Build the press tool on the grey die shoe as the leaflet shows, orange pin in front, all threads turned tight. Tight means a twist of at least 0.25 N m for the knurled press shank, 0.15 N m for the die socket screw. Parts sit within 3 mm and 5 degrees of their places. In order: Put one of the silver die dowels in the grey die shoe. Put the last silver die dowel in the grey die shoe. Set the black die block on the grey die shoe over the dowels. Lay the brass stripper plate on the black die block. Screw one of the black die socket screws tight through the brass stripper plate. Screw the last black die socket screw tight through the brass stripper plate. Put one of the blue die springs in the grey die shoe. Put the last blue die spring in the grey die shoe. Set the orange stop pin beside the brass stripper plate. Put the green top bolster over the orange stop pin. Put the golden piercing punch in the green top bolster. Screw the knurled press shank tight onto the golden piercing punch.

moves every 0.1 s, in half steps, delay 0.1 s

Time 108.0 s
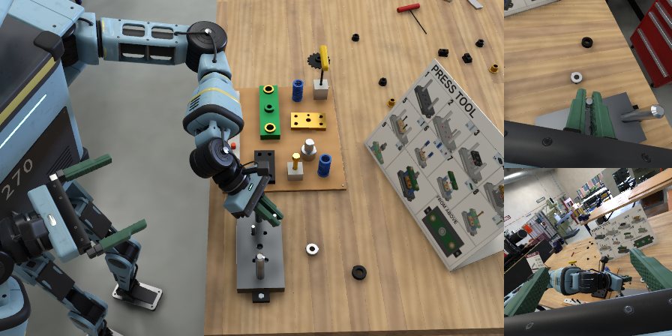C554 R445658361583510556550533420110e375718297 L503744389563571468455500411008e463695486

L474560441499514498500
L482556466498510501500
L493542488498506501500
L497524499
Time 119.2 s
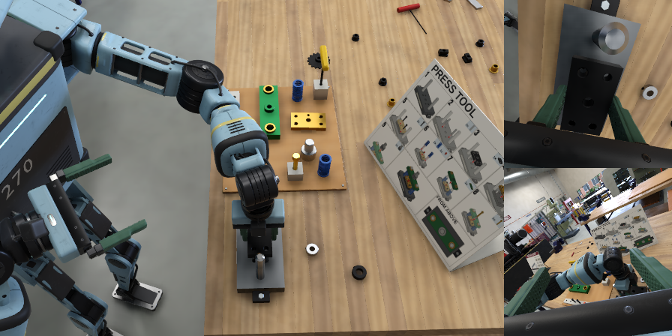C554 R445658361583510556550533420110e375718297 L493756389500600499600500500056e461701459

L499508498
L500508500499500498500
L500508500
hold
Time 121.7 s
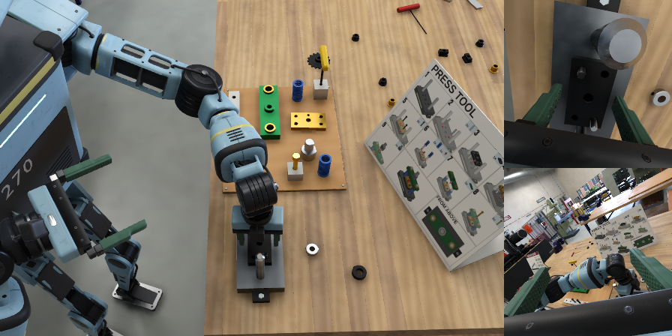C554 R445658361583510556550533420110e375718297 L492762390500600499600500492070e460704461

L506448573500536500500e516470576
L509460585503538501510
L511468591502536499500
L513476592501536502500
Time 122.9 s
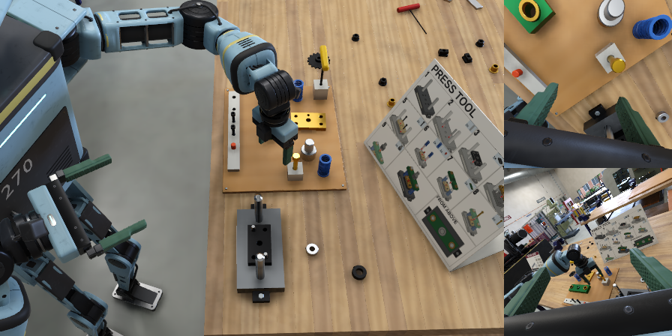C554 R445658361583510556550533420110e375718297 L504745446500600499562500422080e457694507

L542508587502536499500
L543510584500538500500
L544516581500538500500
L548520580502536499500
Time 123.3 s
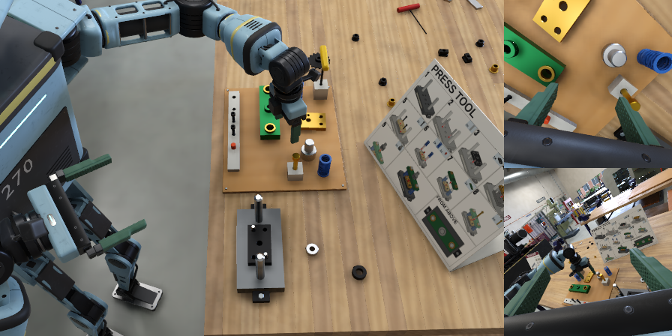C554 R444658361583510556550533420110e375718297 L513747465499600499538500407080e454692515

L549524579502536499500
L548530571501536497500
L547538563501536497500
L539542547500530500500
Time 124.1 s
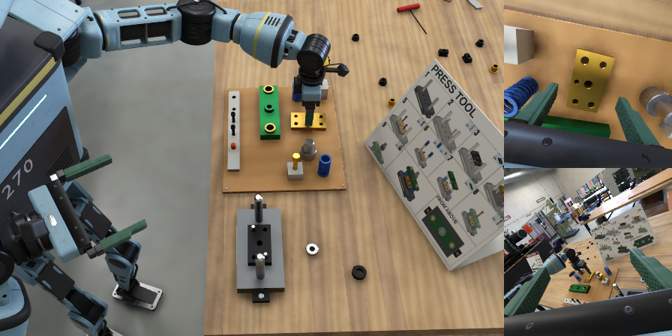C554 R445658361583510556550533420110e375718297 L528761489500600500495500400080e455695511

hold
hold
hold
L502512499
L504524500500502500500
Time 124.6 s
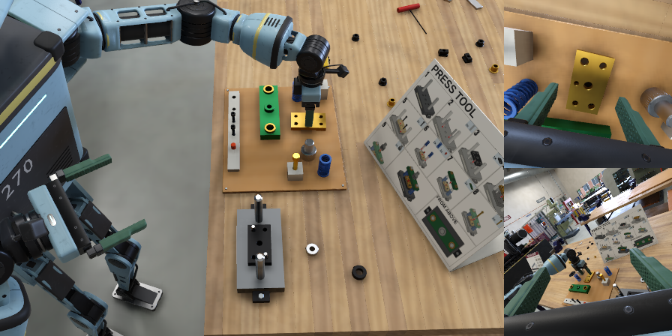C554 R445658361583510556550533420110e375718297 L528761489500600500495500400080e455695511

L504532498
L502534499
L500532500
L501526502
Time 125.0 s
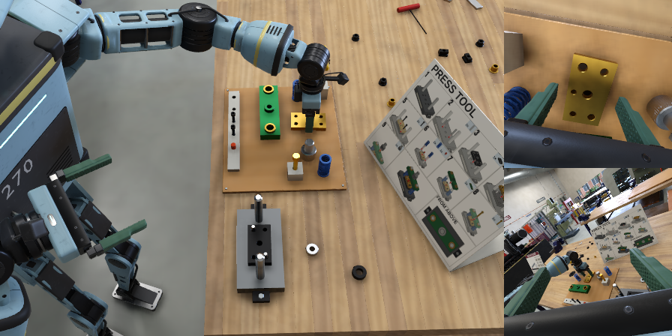C554 R445658361583510556550533420110e375718297 L529769489500600500494500400080e456698508

L500516500
hold
hold
L500500500500500500460
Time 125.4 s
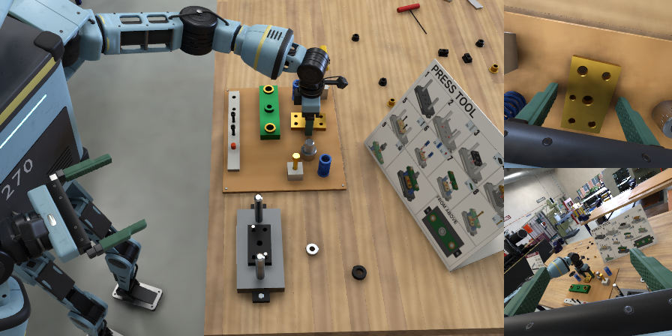C554 R445658361583510556550533420110e375718297 L529771489500600500494500400080e456700507

L500500500500500500460
L500500500500500500460
L500500500500500500460
L500500500500500500490
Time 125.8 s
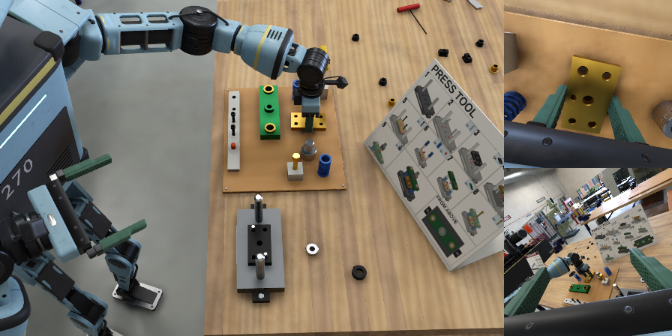C554 R445658361583510556550533420110e375718297 L529771489500600500494500400056e456700507

L500500500500500500490
L500500500500500500490
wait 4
L498484496500496500500e502486504
L498466490500490500500e500478511
L491444471500480500500
L480434452500472500500
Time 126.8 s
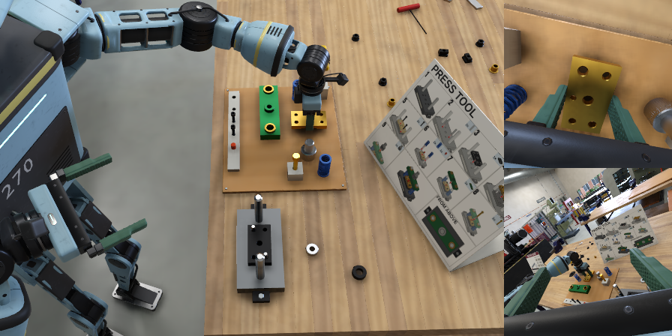C554 R445658361583510556550533420110e375718297 L529767487500600500499500400056e456697508

L476428436500468500500
L473434429498466501500
L473442423498464501500
L472444421500464500500
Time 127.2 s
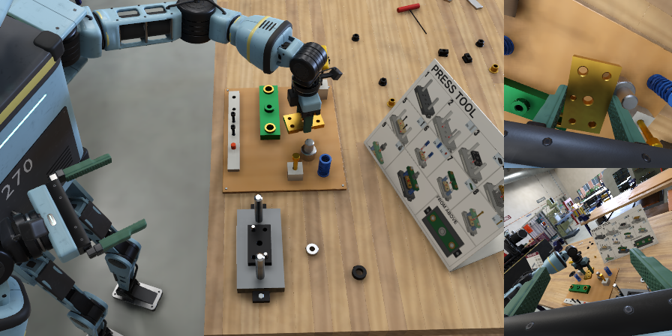C554 R445658361583510556550533420110e375718297 L523753473500600500524500403056e456693511

L469450418500464500500
L470452415498464501500e514486475
L469454413498464501500e515486468
L467456414500466500500e515490462
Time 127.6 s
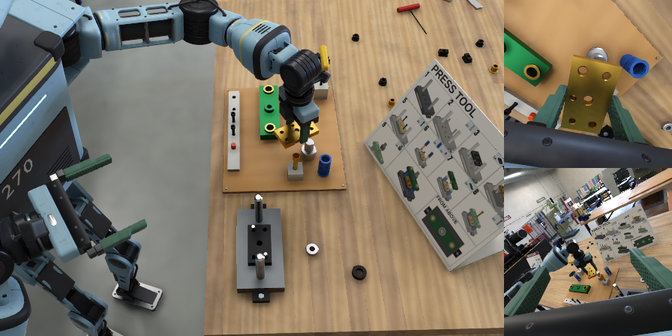C554 R445658361583510556550533420110e375718297 L517743455500600500550500413056e458691506

L466460412500466500500e515492457
L469464413500464500500e515492453
L468468411500464500500e515494446
L468468410497466499500e513492443
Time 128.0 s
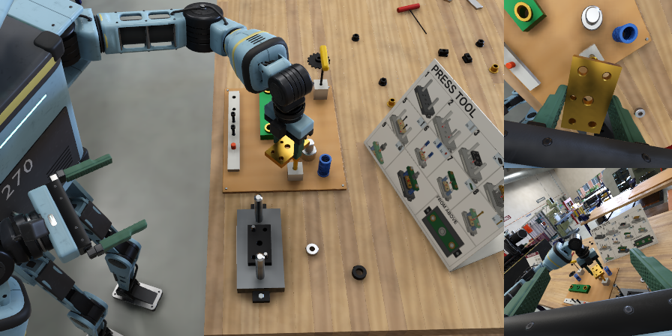C554 R445658361583510556550533420110e375718297 L510735436500600500571500430056e462689497

L466474410498466501500e511494442
L466480410500464500500e510496435
L465488408500464500500e506498431
L465492408498466501500e504500429
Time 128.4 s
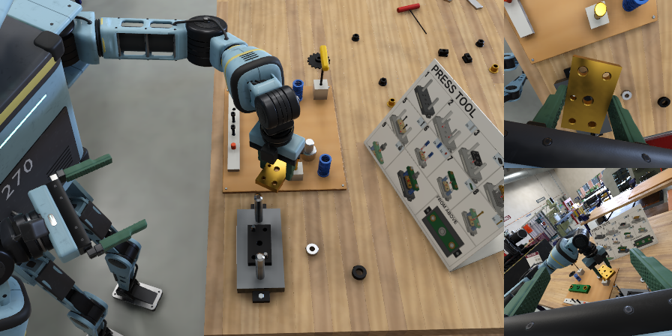C554 R445658361583510556550533420110e375718297 L503731416500600500588500452056e464688484

L466504410498466501500e498504427
L467522414500464500500e495512429
L473540423499464498500e491520437
L476562436500466500500e487530447
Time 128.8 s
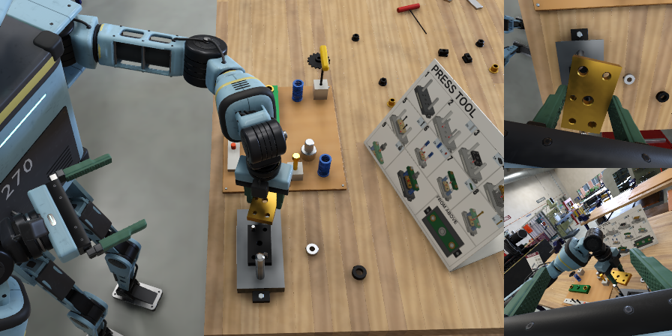C554 R445658361583510556550533420110e375718297 L496734396500600500597500477056e464689468

L485576463500470500500e486536467
L492576481498476501500e489538483
L498566494498486501500e491532495
L500544500
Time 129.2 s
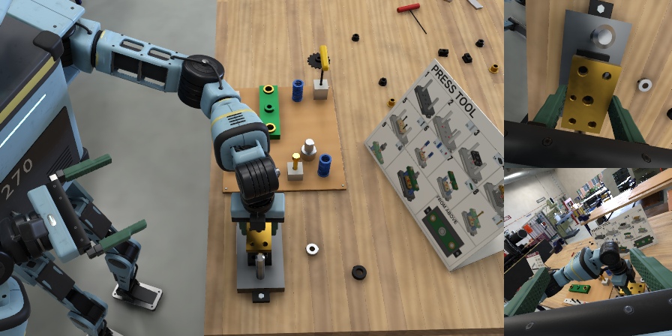C554 R445658361583510556550534420110e375718297 L493750388499600500600501498056e462697459

L500518500
hold
hold
hold
L501504502502498499500
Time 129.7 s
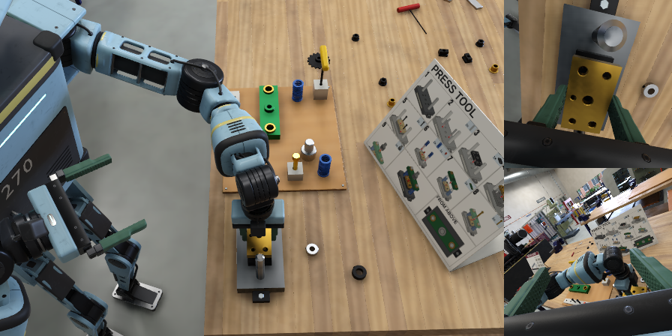C554 R445658361583510556550533420110e375718297 L493755388500600500600500498056e461700459

L500512504504498500500
L499516503
L500512500
L497512499
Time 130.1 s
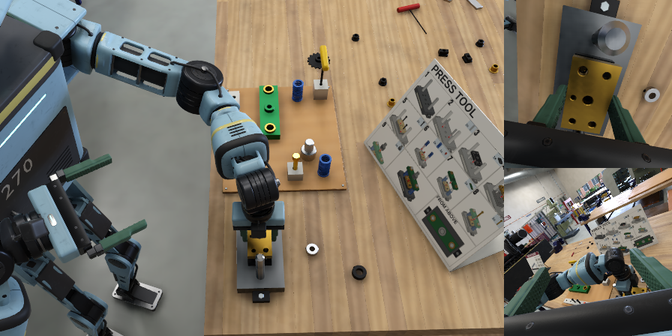C554 R445658361583510556550533420110e375718297 L493757389499600502600501499056e460701458

L497512499
L500514500
L500512500
L500506500
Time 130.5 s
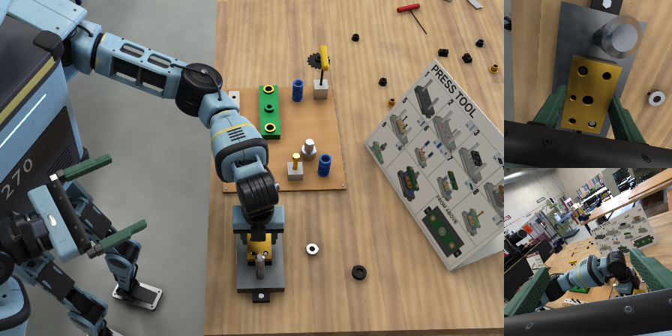C554 R445658361583510556550533420110e375718297 L493761389499600502600501499056e460702458

hold
hold
L500502500500500500514
hold
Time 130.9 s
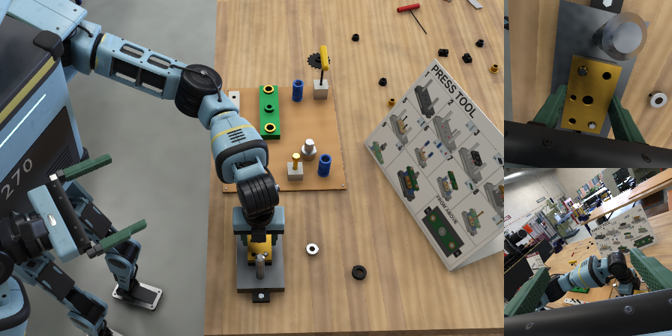C554 R445658361583510556550533420110e375718297 L493762389499600501600501499056e460703458

hold
hold
L500492500499496498500
L499476503499492498500
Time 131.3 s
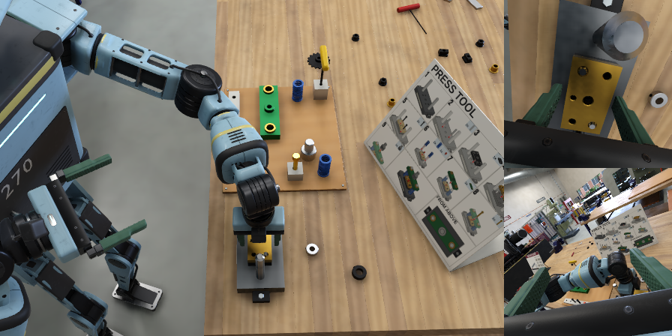C554 R445658361583510556550533420110e375718297 L493762389499600501600501499070e459703457

L501452508500486500500
L504432516500478500500
L506422532500470500500
L506424552500466500500
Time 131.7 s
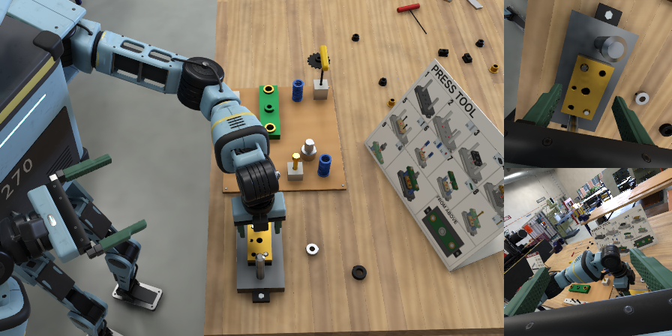C554 R445658361583510556550533420110e375718297 L493750391500600501599500513070e461700460

L507434571500466500462e514474568
L505450582499466503500
L502464590499464503500
L499474593500466500500
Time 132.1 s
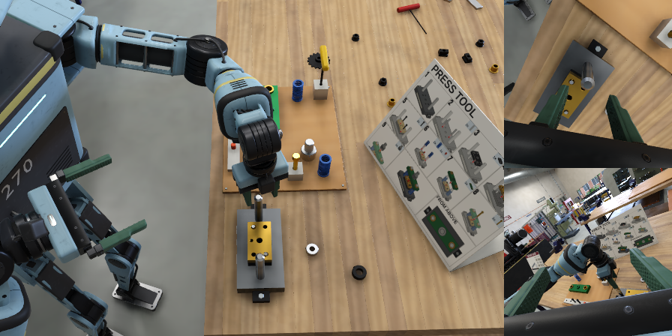C554 R445658361582510556550533420110e375718297 L494737407499600500592500539046e464695474

L496484597500466500500
L492492598500464500500
L489498600501464502500
L486502598501466502500e472496591
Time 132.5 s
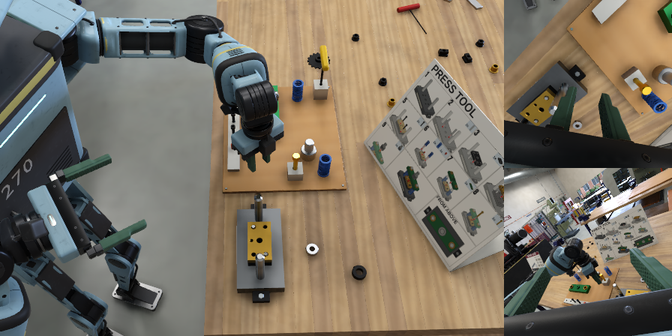C554 R445658361582510556550533420110e375718297 L493734429500600500578500562032e461695494

L483508597500466500500
L479512597500466500500
L476514596500466500500
L477518593500466500500
